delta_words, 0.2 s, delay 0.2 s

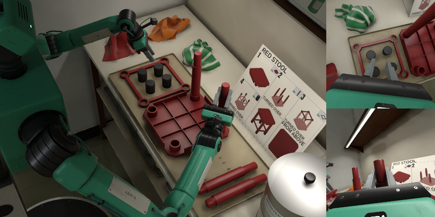R 225 1145 1172, 32 -41 86, 94 -1 -35, 29. L -52 1228 1476, 46 89 1, 4 0 -100, 32. Base. Camera 1378, 0 73 69, 100 0 0

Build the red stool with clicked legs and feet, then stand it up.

R down 3 tipaway 0 open 23 L right 0 B500500500
